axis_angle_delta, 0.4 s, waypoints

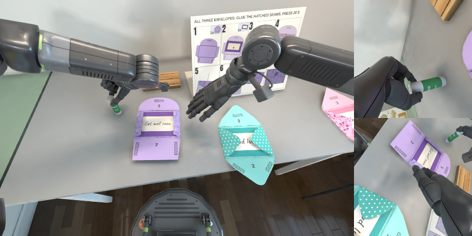R 420 -145 93, -1 -34 -94, 2 94 -34, 30, tips 56 103 75, 27 144 97, 4 153 102, -18 145 97, -40 123 85. L 487 237 80, -32 63 -71, -91 -42 4, 10, tips 17 -29 124, 16 -62 125, 7 -45 63, -10 -43 56, -22 -41 51. Base. Head 0 49. Camera 148 -1 493, 53 0 -85, 0 -100 0

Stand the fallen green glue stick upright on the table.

right position: 0.0 0.0 0.0; rotation: -0.97 0.10 -0.23 0.1; gripper: 2.9; thumb: 0.0 0.0 0.1; middle: 0.0 0.0 0.0; ring: 0.0 0.0 0.0; little: 0.0 0.0 0.0
left position: 0.0 0.1 -0.1; rotation: -0.80 0.39 -0.46 0.1; gripper: 0.8; thumb: -0.1 0.1 0.0; index: 0.0 -0.1 0.0; middle: 0.0 0.0 0.0; ring: 0.0 0.0 0.0; little: 0.0 0.0 0.0
base: 0.0 0.0 0.0
